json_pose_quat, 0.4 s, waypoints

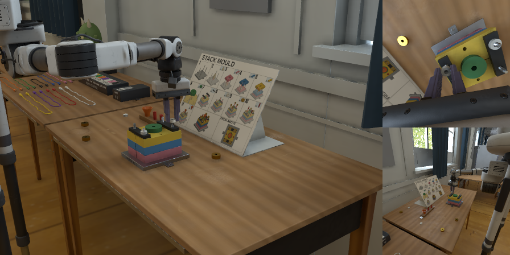R 663 -91 132, 1 -1 -100, -100 -8 0, 19. Base. Camera 384 -1382 564, 24 91 -33, 96 -26 -2
{"arm": {"position": [0.663, -0.091, 0.132], "rotation": [0.002, 0.735, -0.678, 0.005], "gripper": 0.019}, "base": [0.000, 0.000, 0.000]}

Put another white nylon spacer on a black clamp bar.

{"arm": {"position": [0.663, -0.091, 0.117], "gripper": 0.000}}
